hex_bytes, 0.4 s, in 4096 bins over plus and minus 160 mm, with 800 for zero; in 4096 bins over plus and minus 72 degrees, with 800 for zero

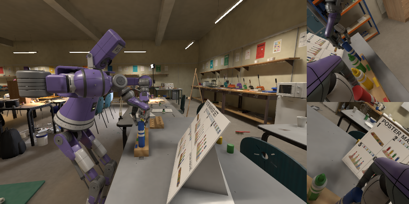R -62 203 651, -3 100 3, 100 3 7, 14, tips 15 26 124, 16 65 125, 7 44 63, -11 42 56. L -74 204 892, 0 100 -1, -7 1 100, 14, tips 14 -26 124, 15 -65 125, 6 -45 63, -10 -43 56. Base. Camera 1181, 0 15 99, 100 1 0

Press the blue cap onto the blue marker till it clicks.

7FD8028117FE80182DFE780D80C7F480080080080080C7F37FA8117EF7FF8028157FF80082AFEE800800800800800800800800800800800800800800800
